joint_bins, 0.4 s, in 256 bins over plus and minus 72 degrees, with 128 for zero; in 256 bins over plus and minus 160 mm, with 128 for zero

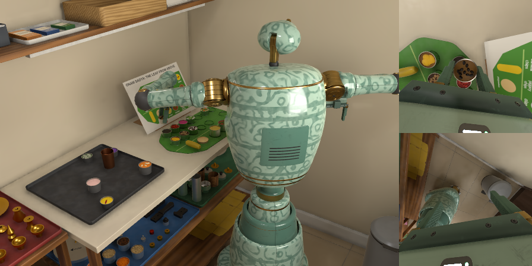R joints 36 87 -44 128 107 -95 70, 339 -389 92, 0 0 -100, 0 -100 0, 110. L joints 64 71 -60 100 112 -121 -1, 439 467 103, -9 19 -98, 93 38 -1, 49. Torso joints 304. Base. Camera -1391 404 994, 88 -6 -47, -8 -100 -3

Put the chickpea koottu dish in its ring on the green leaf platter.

128 128 128 128 128 128 128 255 143 103 115 120 140 113 175 91 128 128 128 128
